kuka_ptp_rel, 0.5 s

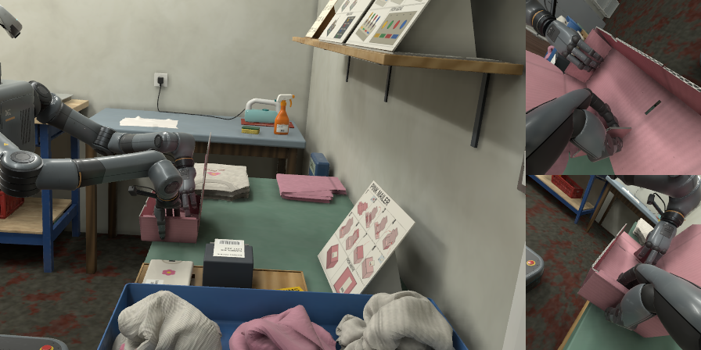R joints 55 51 -53 86 102 -69 -56, 592 -127 28, 0 -1 -100, -3 100 -1, 25, tips 17 38 123, 26 77 126, 6 83 127, -15 77 122. L joints 44 36 -37 91 66 -75 -47, 628 111 25, 21 18 -96, -9 98 17, 28, tips 15 -31 123, 23 -44 116, 6 -107 123, -13 -45 108. Torso joints 588. Base. Camera 848 -1641 626, 1 97 -26, 100 1 8

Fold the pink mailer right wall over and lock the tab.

R: PTP_REL {A1 -0.01, A2 -0.01, A3 0.01, A4 -0.05, A5 0.01, A6 -0.01, A7 -0.04}
R: GRIP(7.1)
R: SET_thumb({thumb_x 0.3, thumb_y -0.8, thumb_z 0.9})
R: SET_index({index_x -0.2, index_y 2.4, index_z 1.6})
R: SET_middle({middle_x 0.0, middle_y -11.6, middle_z -0.5})
R: SET_ring({ring_x 0.2, ring_y -2.5, ring_z 1.9})
L: GRIP(13.2)
